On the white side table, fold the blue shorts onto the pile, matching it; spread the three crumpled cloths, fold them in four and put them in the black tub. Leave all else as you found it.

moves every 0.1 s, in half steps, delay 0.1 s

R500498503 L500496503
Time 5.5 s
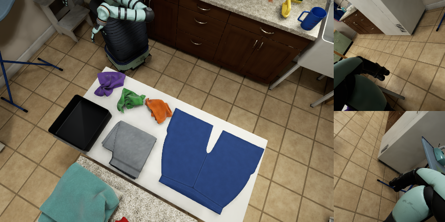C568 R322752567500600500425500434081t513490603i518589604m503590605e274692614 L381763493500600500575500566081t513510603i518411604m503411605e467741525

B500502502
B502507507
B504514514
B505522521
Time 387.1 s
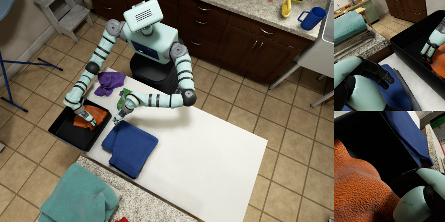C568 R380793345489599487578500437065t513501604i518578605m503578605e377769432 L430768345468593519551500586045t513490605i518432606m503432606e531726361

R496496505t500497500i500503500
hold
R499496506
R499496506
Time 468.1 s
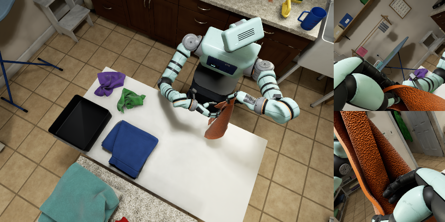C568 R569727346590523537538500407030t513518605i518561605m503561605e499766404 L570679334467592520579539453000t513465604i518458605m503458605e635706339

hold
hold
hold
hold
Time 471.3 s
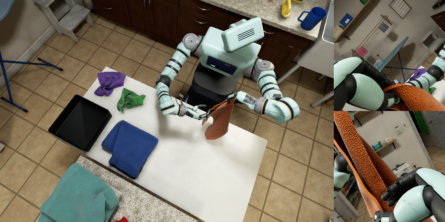C568 R554725343583523552553499415021t513523604i517556605m503556605e497757401 L569679334467592520579539453000t513465604i518458605m503458605e635706339

hold
hold
hold
hold
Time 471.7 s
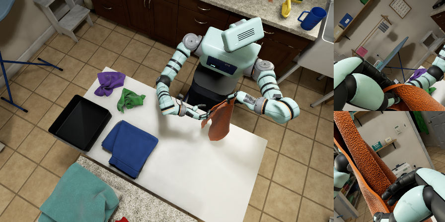C568 R554725343583523552553499415022t513522604i517556605m503557605e497757401 L569679334467592520579539453000t513465604i518458605m503458605e635706339

hold
hold
hold
hold
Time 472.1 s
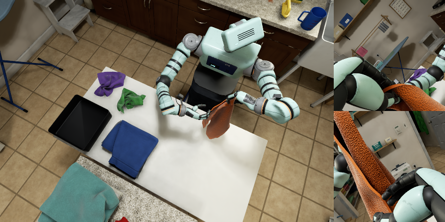C568 R554725343583523552553499415022t513522604i517556605m503557605e497757401 L569679334467592520579539453000t513465604i518458605m503458605e635706339

hold
hold
hold
hold
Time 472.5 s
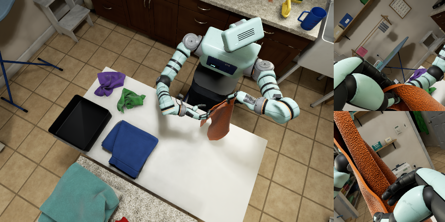C568 R554725343583523552553499415022t513522604i517556605m503557605e497757401 L569679334467592520579539453000t513465604i518458605m503458605e635706339

hold
hold
hold
hold
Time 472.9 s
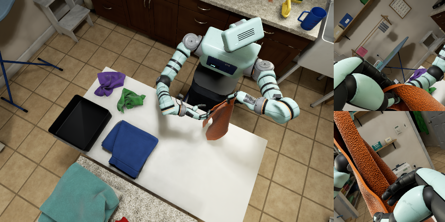C568 R554725343583523552553499415022t513522604i517556605m503557605e497757401 L569679334467592520579539453000t513465604i518458605m503458605e635706339

hold
hold
hold
hold
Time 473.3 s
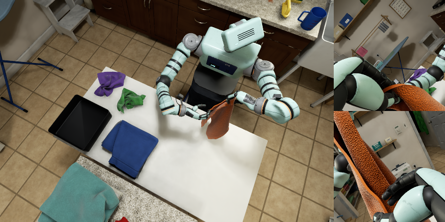C568 R554725343583523552553499415022t513522604i517556605m503557605e497757401 L569679334467592520579539453000t513465604i518458605m503458605e635706339

hold
hold
hold
hold
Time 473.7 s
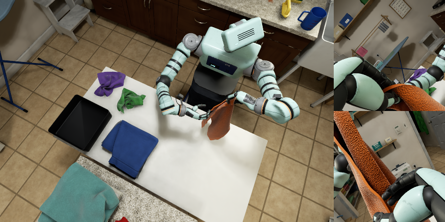C568 R554725343583523552553499415022t513522604i517556605m503557605e497757401 L569679334467592520579539453000t513465604i518458605m503458605e635706339

hold
hold
hold
hold
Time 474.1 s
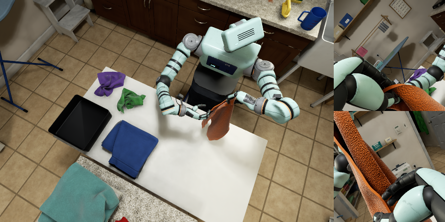C568 R554725343583523552553499415022t513522604i517556605m503557605e497757401 L569679334467592520579539453000t513465604i518458605m503458605e635706339

hold
hold
hold
hold
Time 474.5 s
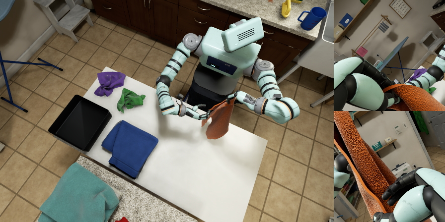C568 R554725343583523552553499415022t513522604i517556605m503557605e497757401 L569679334467592520579539453000t513465604i518458605m503458605e635706339

hold
hold
hold
hold
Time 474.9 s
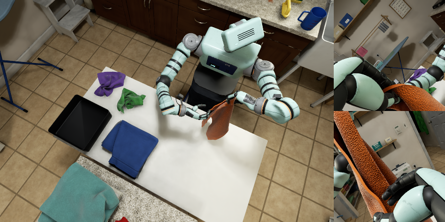C568 R554725343583523552553499415022t513522604i517556605m503557605e497757401 L569679334467592520579539453000t513465604i518458605m503458605e635706339

hold
hold
hold
hold
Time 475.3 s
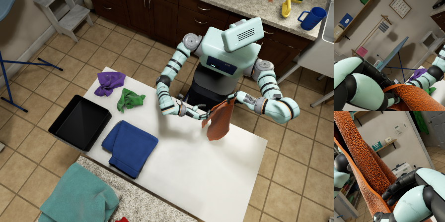C568 R554725343583523552553499415022t513522604i517556605m503557605e497757401 L569679334467592520579539453000t513465604i518458605m503458605e635706339

hold
hold
hold
hold
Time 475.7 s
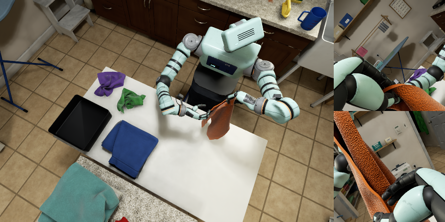C568 R554725343583523552553499415022t513522604i517556605m503557605e497757401 L569679334467592520579539453000t513465604i518458605m503458605e635706339

hold
hold
hold
hold
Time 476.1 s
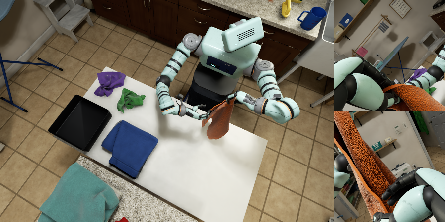C568 R554725343583523552553499415022t513522604i517556605m503557605e497757401 L569679334467592520579539453000t513465604i518458605m503458605e635706339

hold
hold
hold
hold
